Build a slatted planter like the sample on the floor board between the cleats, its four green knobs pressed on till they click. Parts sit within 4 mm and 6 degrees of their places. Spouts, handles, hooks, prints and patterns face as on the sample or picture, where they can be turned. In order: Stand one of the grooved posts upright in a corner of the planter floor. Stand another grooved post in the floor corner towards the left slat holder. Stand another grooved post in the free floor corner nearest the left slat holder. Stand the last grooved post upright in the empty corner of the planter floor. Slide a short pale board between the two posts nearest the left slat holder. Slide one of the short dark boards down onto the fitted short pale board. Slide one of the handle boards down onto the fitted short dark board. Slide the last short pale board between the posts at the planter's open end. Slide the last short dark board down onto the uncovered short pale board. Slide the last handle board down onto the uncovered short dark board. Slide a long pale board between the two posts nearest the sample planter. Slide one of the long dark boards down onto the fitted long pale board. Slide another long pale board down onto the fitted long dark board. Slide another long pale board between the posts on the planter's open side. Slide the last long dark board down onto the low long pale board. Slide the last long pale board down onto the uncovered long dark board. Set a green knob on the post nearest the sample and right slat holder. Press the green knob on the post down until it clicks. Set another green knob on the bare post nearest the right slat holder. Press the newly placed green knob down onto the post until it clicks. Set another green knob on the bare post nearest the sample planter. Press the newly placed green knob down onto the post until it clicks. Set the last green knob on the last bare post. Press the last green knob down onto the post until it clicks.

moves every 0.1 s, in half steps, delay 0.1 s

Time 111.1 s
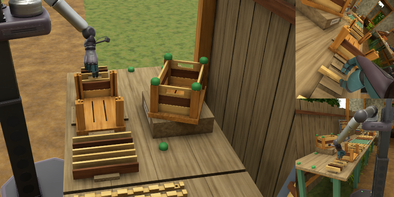C531 R429721695500600500518500402021t515529624i524564625m506565625r490541566l479539560e360607727

hold
R499510498
R499522498
R499536498
R500542497t500505500i500496500m500495500
R500540497
R500530497i500496500m500495500
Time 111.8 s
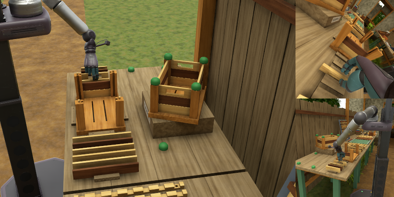C531 R429727695500600500518500402014t515532624i524562625m506561625r490541566l479539560e361612726

R499518498t500504500i500496500m500495500
Rt500503500i500496500m500495500
Rt500503500i500496500m500495500
Rt500499500i500496500m500500499
Rt500501500i499500500m500498499
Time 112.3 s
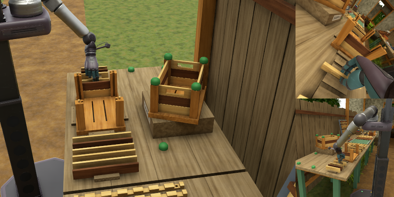C531 R429730695500600500518500402008t515534625i524557625m506557626r490541566l479539560e361614725

Rt501509497i499498499m500495498r500500499l500500499
Rt502518494i499495497m500492496r500500497l500500497
Rt502521492i499491496m499490495
R500494497r500500497
R500484497i498492497r500500497l501501498
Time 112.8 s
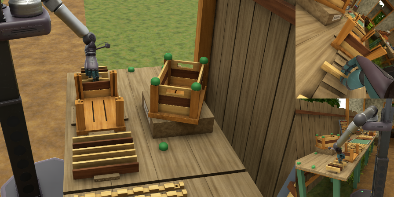C531 R429730695500600500518500402005t515536624i524556625m506556625r490540563l479539557e361614725

R499462496l501501498
R499436493503500500500r500500497l501501498
R501410486t502518493r500500497l500500498
R503392479506500500500
R505382469507500502500m500490495r500501497l500500498
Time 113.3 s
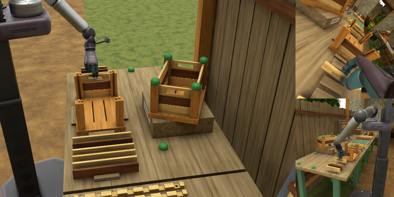C531 R430717694500600501518501402005t515537624i523557625m506556625r490540559l479540554e360603727

R507380462508500501500
R508386448510500502500
R510396438510498502500r499501499l500501499
R512408426511498504500
R514424416511498504500
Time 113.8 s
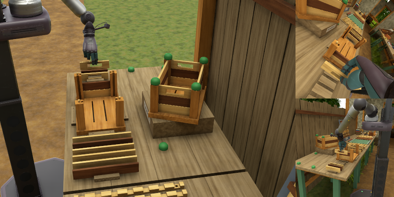C531 R432695684498600508519509402005t515537624i523557625m507556625r490542557l479541552e364580727

R515440405510500502500r500501499l500501499
R517454395511500501500
R517468392511500501500
R517482395510500502500
R513492412507500502500
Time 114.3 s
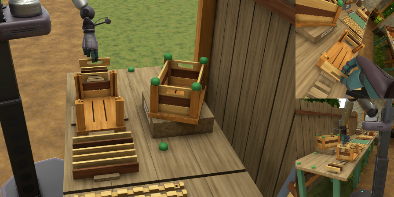C531 R435685664497599517519517403005t515537624i523557625m507556625r490543556l478542551e386563721

R510496435
R505498461
R500498479
hold
hold
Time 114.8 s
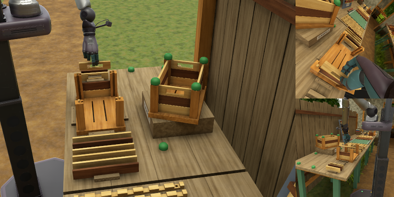C531 R436685656496598518519519404005t515537624i523557625m507556625r490543556l478542551e398559715

hold
R500504500500498500500
R500508503501496502500
R500514503501494502500
R500518503501494502500
R499522498
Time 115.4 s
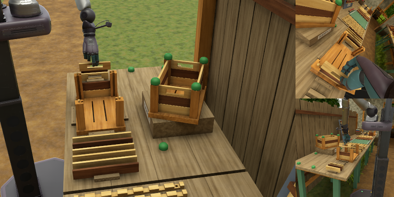C531 R436687657495598518521519404005t515537624i523557625m507556625r490543556l478542551e400559715

R499522496
R499522490t501517494m498489495
R499520490499500498500
R499520498487500498500
R498518507476500494500
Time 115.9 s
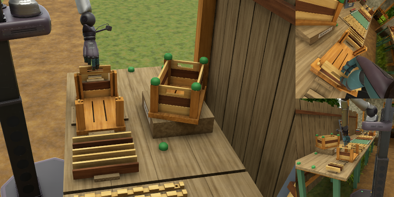C531 R437692656495598517522518404005t515536624i523556625m505556625r490543556l478542551e403563715

R496514514469498492500
R496508514472500492500
R498504507480500496500
hold
hold
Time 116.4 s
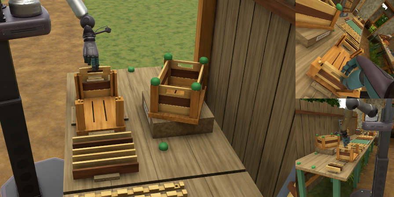C531 R436694658499600500523500403005t514536624i523556625m505555625r490543556l478542551e379583727

hold
hold
hold
Rt501518493
R499502498
R497508497
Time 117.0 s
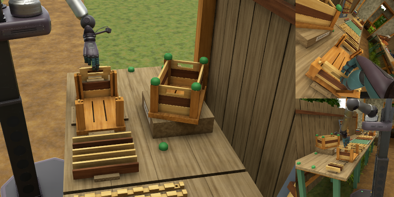C531 R436694658499600500523500403005t514536624i523556625m505555625r490543556l478542551e378583727

R497518497
R499530496
R499538496t500518493
R499540496i499493497
R500536497
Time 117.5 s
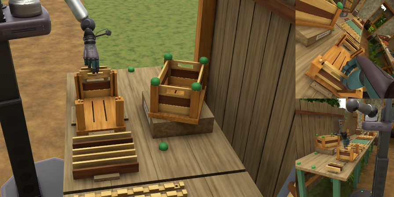C531 R436699658498600500523500403005t514536624i523556625m505556625r490543556l478542551e380588727

R499526496
R500516497t500509497i500496499m500494497
Rt501500500i500500501m500499500
Rt500498500i500502500m500502500
Rt500497500i500504500m500504500
